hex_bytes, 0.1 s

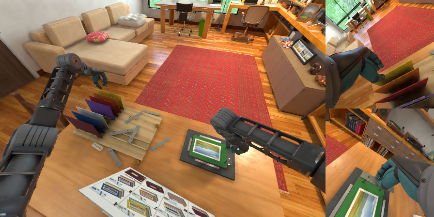R 330 570 249, 0 100 2, 92 0 -40, 6, tips 14 36 124, 23 55 125, 7 59 126, -10 42 56. L -375 476 610, -1 100 -4, -34 -4 -94, 20, tips 15 -29 124, 24 -64 126, 6 -64 125, -10 -41 66. Base. Camera 668, 0 75 66, 100 0 0

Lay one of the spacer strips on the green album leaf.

7FB7F7811800800800FFF800800800800800800800800800800800800800800800800800800CA2800800800800800800800800800800800800800800800
